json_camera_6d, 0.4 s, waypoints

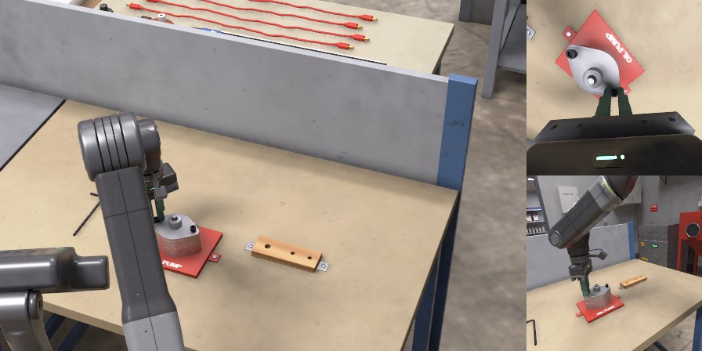R -238 91 1944, 4 74 67, -87 36 -34, 12. Base. Camera 1443, -5 -74 -67
{"arm": {"position": [-0.238, 0.091, 1.944], "rotation": [0.489, 0.570, -0.660, -0.871, 0.358, -0.336], "gripper": 0.012}, "base": [0.000, 0.000, 0.000]}

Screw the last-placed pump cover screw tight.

{"arm": {"position": [-0.238, 0.091, 1.944], "rotation": [0.491, 0.566, -0.662, -0.870, 0.358, -0.339], "gripper": 0.027}, "base": [0.000, 0.000, 0.000]}
